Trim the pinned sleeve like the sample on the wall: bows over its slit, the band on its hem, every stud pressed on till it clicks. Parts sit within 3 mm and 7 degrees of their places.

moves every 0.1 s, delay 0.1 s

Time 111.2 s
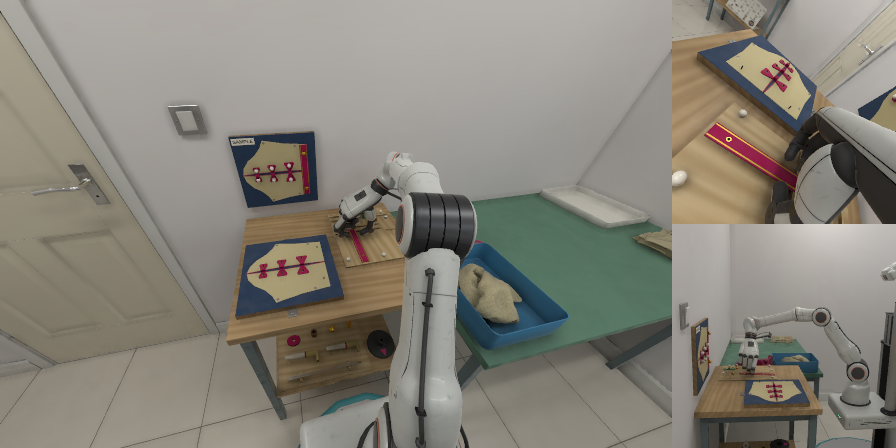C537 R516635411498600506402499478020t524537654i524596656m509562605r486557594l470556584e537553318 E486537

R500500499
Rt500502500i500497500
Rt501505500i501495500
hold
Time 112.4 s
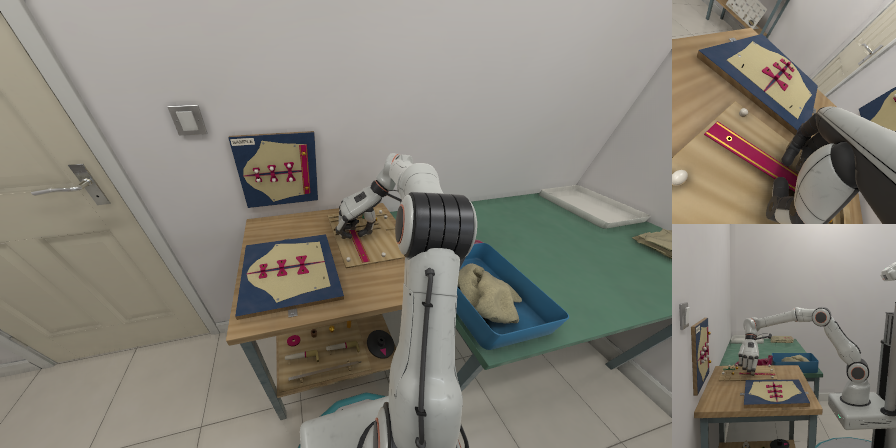C537 R516636411498600506402499478010t525543655i526586657m509562605r486557594l470556584e537553318 E486537

Rt501507497i501494497r500500496l501500496
Rm500500495r500500496l501501496
Rt501508497i501493497m500500495r500500496l501501496
Rm500500496r500501496
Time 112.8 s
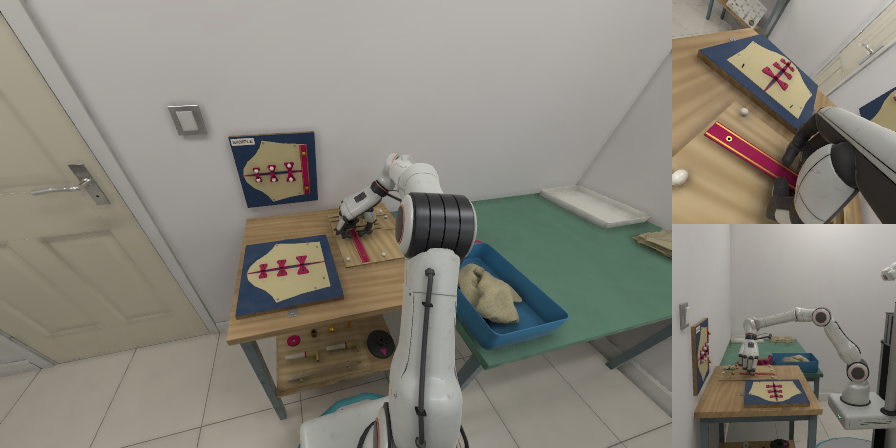C537 R516636411498600506402499478009t525543654i525586656m509561599r486557589l470556579e537553318 E486537

Rm500500496r500501496l500501497
Rm500500496r500501496l500501497
R500498499m500500496r500501496l500501497
R500491499m500501496r500501497l500501497
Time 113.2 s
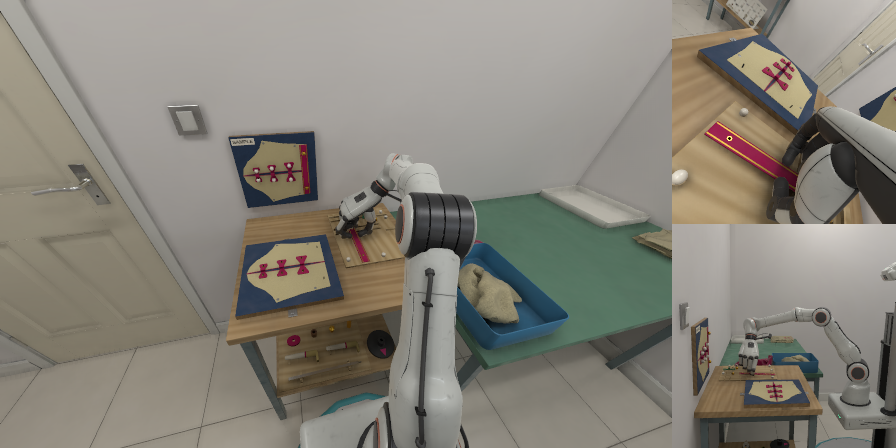C537 R516636411498600506402499478009t524543654i525586656m509561593r486558583l469558575e537553318 E486537

R498483498
R488477489m500502498r499502498l500501498
R476476479499500499500
R466478470498499499500
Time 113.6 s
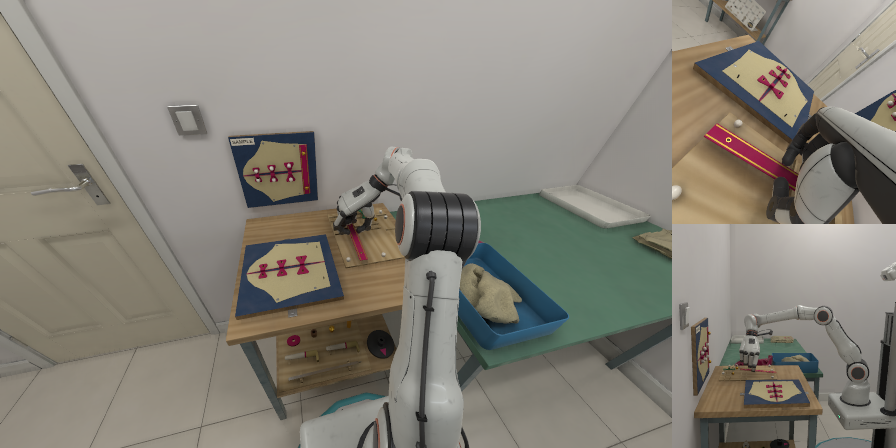C537 R512628408498600506402499478010t525543655i525586656m509563590r486559580l469559572e536551315 E486537

R461486466496499499500m500501499r500502499
R459495464495500499500
R459502465496500500500
R464507469496500500500
